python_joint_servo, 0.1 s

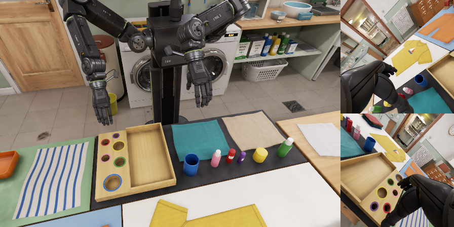R joints 8 133 -35 130 83 -14 42, 391 -412 166, 0 0 -100, 100 0 0, 81, tips 13 -10 103, 18 89 104, 3 90 105, -11 90 102, -24 88 86. L joints 130 -6 -115 70 102 -68 73, 558 -112 320, 0 0 -100, -100 0 0, 81, tips 13 10 103, 18 -89 104, 3 -90 105, -11 -90 102, -24 -88 86. Torso joints 670. Base. Camera 1013 -356 715, -69 24 -69, 32 95 2
right.servo_j([0.132, 2.327, -0.616, 2.261, 1.449, -0.236, 0.738])
right.gripper.move(0.081)
right.move_thumb(0.013, -0.010, 0.103)
right.move_index(0.018, 0.089, 0.104)
right.move_middle(0.003, 0.090, 0.105)
right.move_ring(-0.011, 0.090, 0.102)
right.move_little(-0.024, 0.088, 0.086)
left.servo_j([2.269, -0.097, -1.999, 1.225, 1.778, -1.184, 1.272])
left.gripper.move(0.081)
left.move_thumb(0.013, 0.010, 0.103)
left.move_index(0.018, -0.089, 0.104)
left.move_middle(0.003, -0.090, 0.105)
left.move_ring(-0.011, -0.090, 0.102)
left.move_little(-0.024, -0.088, 0.086)
torso.move(0.670)
base.move(0.000, 0.000, 0.000)

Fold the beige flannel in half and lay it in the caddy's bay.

right.servo_j([0.129, 2.328, -0.614, 2.259, 1.459, -0.235, 0.730])
left.servo_j([2.270, -0.097, -1.998, 1.226, 1.779, -1.186, 1.271])
